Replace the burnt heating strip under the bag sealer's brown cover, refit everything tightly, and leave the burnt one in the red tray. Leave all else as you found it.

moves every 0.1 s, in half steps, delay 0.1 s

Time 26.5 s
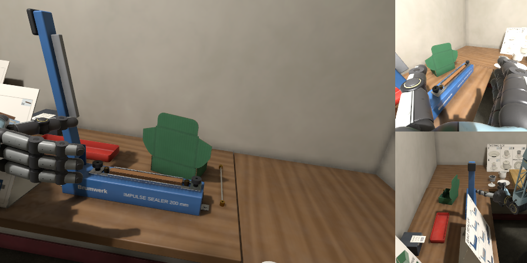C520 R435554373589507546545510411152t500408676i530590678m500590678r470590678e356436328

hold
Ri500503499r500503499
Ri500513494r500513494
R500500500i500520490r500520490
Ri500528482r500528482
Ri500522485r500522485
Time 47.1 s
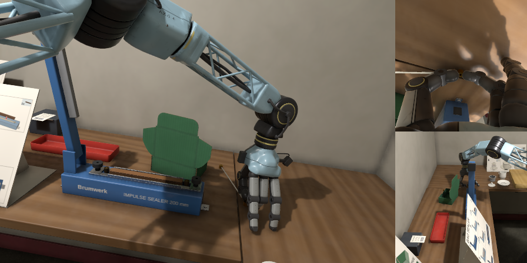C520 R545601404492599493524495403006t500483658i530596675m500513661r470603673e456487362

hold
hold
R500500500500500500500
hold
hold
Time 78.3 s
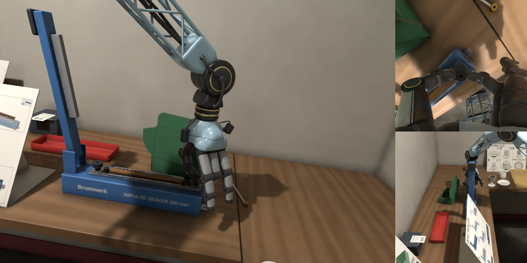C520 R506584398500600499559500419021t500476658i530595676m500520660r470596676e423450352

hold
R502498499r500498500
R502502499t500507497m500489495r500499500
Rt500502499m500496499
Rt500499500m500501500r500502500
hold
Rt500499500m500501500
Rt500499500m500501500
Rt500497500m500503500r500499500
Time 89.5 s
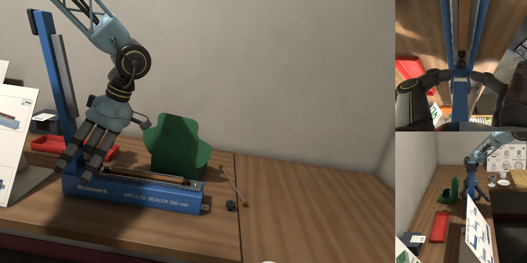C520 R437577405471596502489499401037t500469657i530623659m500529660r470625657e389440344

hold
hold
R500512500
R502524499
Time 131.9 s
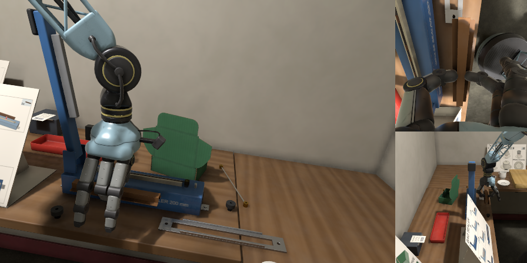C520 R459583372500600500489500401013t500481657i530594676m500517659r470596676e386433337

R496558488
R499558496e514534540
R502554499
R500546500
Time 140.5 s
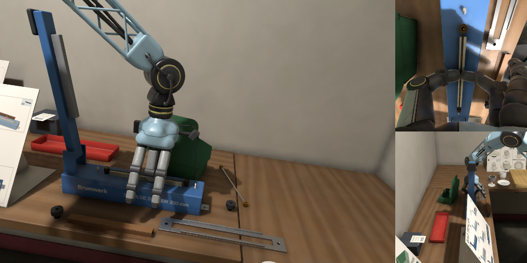C520 R478586401500600500490500401000t500486658i530607669m500509659r470607670e397450355

R502488499i500492505m500488493r500492505
R502482499t500510494i500492504m500487492r500493503
R502476499m500487492
R498476501r500497501
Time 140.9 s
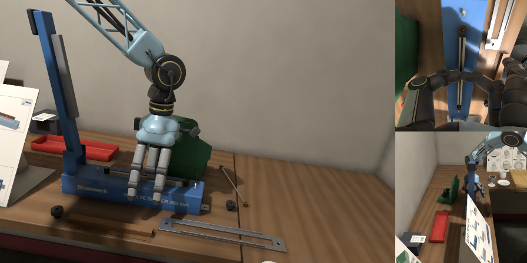C520 R478584401500600500489500401000t500489657i530598675m500506658r470598675e396449354

R498474501i500497501r500497501
R500472500r500498501
R502478499
Rt500506497i500499501m500491495r500498501
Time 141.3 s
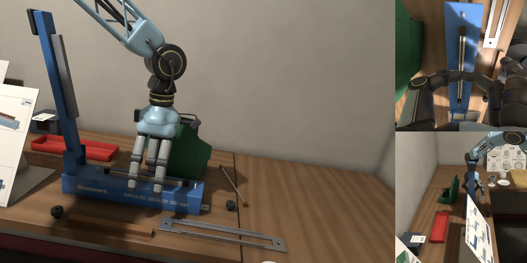C520 R478578401500600500489500401000t500489657i530594676m500506658r470595676e395447352

Rt500503499i500491503m500496498r500491504
Rt500499500i500496502m500501500r500496502
Ri500506497m500501500r500506497
Ri500514494r500514493
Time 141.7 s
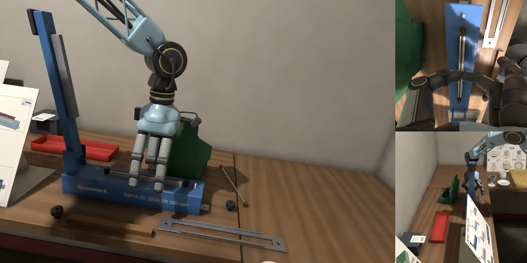C520 R478578401500600500489500401000t500488657i530589678m500508659r470590678e395446351

Ri500515493r500515492
Ri500512494r500512494
Rt500503498i500508495m500495497r500508496
R500506500i500507496m500496498r500507496
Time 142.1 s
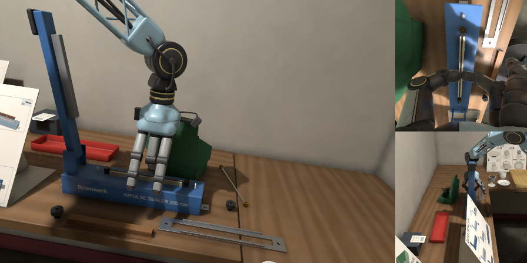C520 R478578401500600500489500401000t500487657i530606671m500508659r470607670e395446351

R499512498t500500499i500511493m500501500r500510493
R500518497t500497501i500514489m500505501r500514489
R502518499t500496501i500511491m500506501r500513490
R502514499t500497501i500508493m500505501
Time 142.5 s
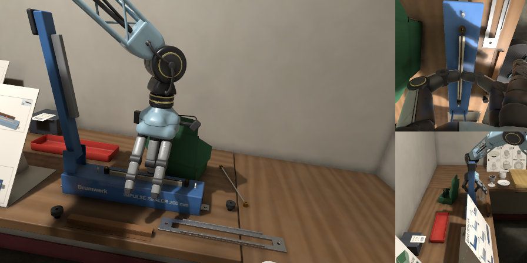C520 R478581400500600500489500401000t500487657i530619662m500510659r470619662e396447352

Rm500502501
hold
hold
Rt500501500
Rm500499500
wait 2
R500502500
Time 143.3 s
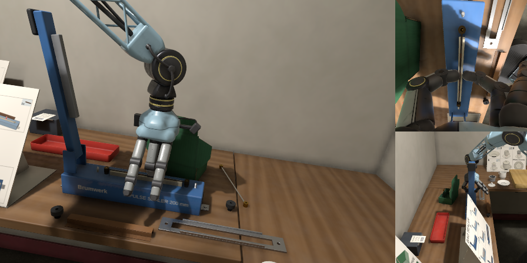C520 R478582400500600500489500401004t500485657i530624657m500513660r470625657e396448353

R500506500
R500510500
R499510498
R499510498
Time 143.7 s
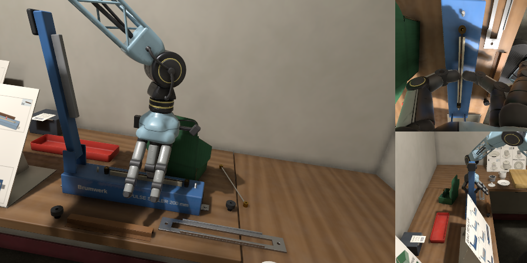C520 R478583400500600500489500401004t500485657i530624657m500513660r470625657e396448353

R500510500
R500508500
R500506500
R500506500
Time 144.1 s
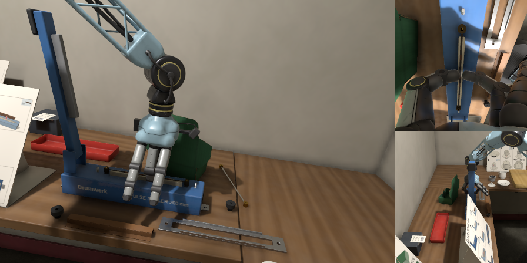C520 R478585400500600500489500401004t500485657i530624657m500513660r470625657e397449354

R500508500
R500508500
R500506500
R500498500t500500501
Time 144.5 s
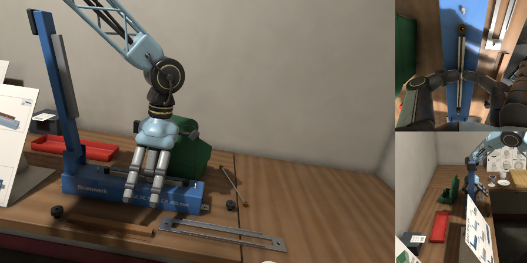C520 R478586400500600500489500401004t500486657i530624657m500513660r470625657e397450354

R500498500
hold
hold
hold
hold
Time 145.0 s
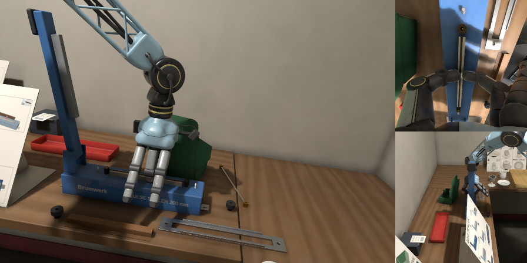C520 R478586400500600500489500401003t500486657i530624657m500513660r470625657e397450354

hold
R500502500
R500504500
hold
Rt500502501m500497500
Rt500504501m500495500
R500504500m500499500
Rt500503501
Rt500500499i500499501m500495497
